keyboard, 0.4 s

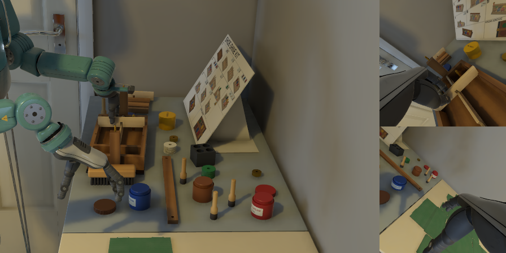R -179 636 1029, 0 100 0, 100 0 8, 96, tips 15 -12 123, 24 105 124, 6 106 125. L -206 729 1634, 1 100 2, 0 2 -100, 1, tips 15 -40 125, 24 -56 125, 6 -56 126. Base. Camera 800, 2 41 91, 100 -5 0

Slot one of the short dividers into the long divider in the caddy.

L> d1 f8 w2 x1 thumb 1 -6 -4 index -1 3 -1 middle 0 3 -1
